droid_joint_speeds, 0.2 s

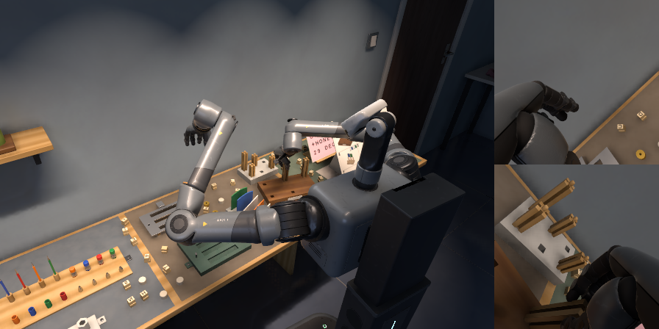R joints 70 53 -64 101 -137 89 -125, 586 -130 121, 0 -35 -94, 100 -2 1, 16, tips 17 29 123, 25 63 124, 6 60 125, -14 42 56. L joints 44 64 -11 120 62 -101 44, 564 269 334, 0 0 -100, -100 0 0, 96, tips 17 13 122, 29 -106 123, 6 -107 125, -18 -107 121. Torso joints 574. Base. Camera -445 654 1012, 71 -41 -57, -48 -88 2

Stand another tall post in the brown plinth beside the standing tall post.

[0.01, 0.01, 0.01, 0.01, 0.01, 0.01, 0.00, 0.83, -0.008, -0.074, 0.020, 0.002, 0.045, 0.013, 0.000, 0.041, 0.015, 0.000, -0.005, 0.000, 0.00, 0.00, 0.00, 0.00, 0.00, 0.00, 0.00, 0.00, 0.000, 0.000, 0.000, 0.000, 0.000, 0.000, 0.000, 0.000, 0.000, 0.000, 0.000, 0.000, 0.000, 0.000, 0.000, 0.00]
